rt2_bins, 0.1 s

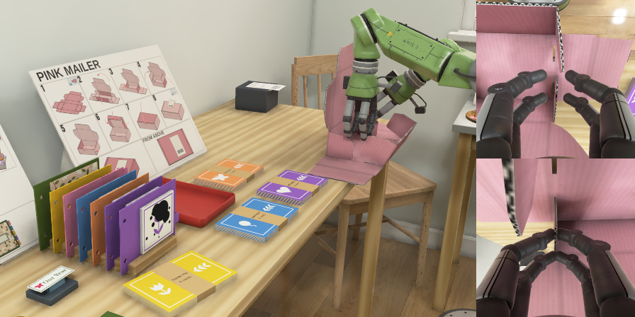R 493 -115 847, 70 -1 -71, 2 100 1, 0, tips 18 -6 145, 18 7 146, -18 5 146, -18 -4 146. L 459 109 860, 0 0 -100, 2 100 0, 23, tips 19 20 146, 18 -20 146, -18 -19 146, -18 20 146. Base. Camera 124 1471 1278, 41 -84 -34, -89 -45 2

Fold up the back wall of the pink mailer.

0 128 128 128 128 128 128 255 128 128 128 128 128 128 128 128 128 128 128 128 128 128 119 128 128 128 216 128 126 129 128 130 128 128 130 128 128 126 128 128 128 128
